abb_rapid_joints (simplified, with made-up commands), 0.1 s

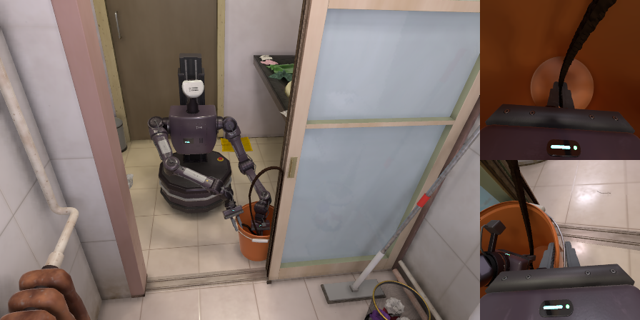R joints 64 -14 -92 50 -27 -42 -69, 600 236 242, 65 29 -70, 28 -95 -14, 20. L joints 19 21 6 62 -46 -59 -150, 576 373 107, 29 -1 -96, -8 -100 -1, 4. Torso joints 131. Camera 1818 22 1556, -82 13 -56, 13 99 4
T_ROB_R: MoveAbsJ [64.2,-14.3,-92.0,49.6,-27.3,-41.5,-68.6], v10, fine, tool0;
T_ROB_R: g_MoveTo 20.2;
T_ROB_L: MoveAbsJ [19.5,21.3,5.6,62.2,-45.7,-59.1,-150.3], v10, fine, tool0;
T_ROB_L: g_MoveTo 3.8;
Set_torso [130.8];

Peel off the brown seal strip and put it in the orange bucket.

T_ROB_R: MoveAbsJ [64.0,-14.7,-92.1,49.1,-27.1,-41.9,-68.4], v20, fine, tool0;
T_ROB_R: g_MoveTo 14.6;
T_ROB_L: MoveAbsJ [20.6,22.2,3.9,60.0,-46.5,-57.9,-149.4], v100, fine, tool0;
T_ROB_L: g_MoveTo 0.1;
